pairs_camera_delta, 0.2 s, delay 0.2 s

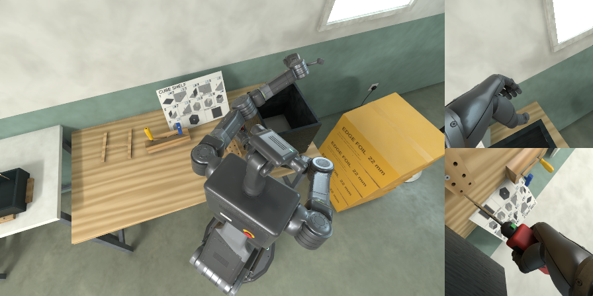R 97 -135 1268, 22 -79 57, -97 -11 23, 0, tips 19 38 119, 20 51 121, 6 31 98, -10 35 107, -24 47 99. L 390 -434 1255, 26 13 96, 21 96 -18, 48, tips 15 -16 125, 21 -78 126, 4 -78 125, -12 -78 122, -27 -81 110. Base. Camera 2033, -2 -51 -86

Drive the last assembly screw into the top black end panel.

R: position x=-4 y=+15 z=+23 rotation rx=-0.3 ry=-0.1 rz=+0.1 thumb thumb_x=+0 thumb_y=+32 thumb_z=-15 index index_x=-1 index_y=-17 index_z=-8 middle middle_x=+1 middle_y=-8 middle_z=-15 ring ring_x=+0 ring_y=-2 ring_z=-2 little little_x=+5 little_y=-9 little_z=-5 | L: position x=+0 y=+0 z=+0 thumb thumb_x=+0 thumb_y=+0 thumb_z=+0 index index_x=+0 index_y=+1 index_z=+0 middle middle_x=+0 middle_y=+1 middle_z=+1 ring ring_x=+0 ring_y=+0 ring_z=+0 little little_x=+0 little_y=+0 little_z=+0 | base forward=+0 left=+0 turn_left=+0.0
